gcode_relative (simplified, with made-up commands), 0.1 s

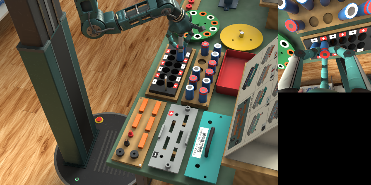R 391 142 103, 0 0 -100, -75 -66 0, 26, tips 0 -20 152, 19 11 152, -19 11 152. Base. Camera 563 -1014 1114, -21 64 -74, 97 22 -8

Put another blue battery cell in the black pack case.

G91 G1 X0.4 Y0.0 Z-2.7 A0.0 B0.0 C0.0 S10.8
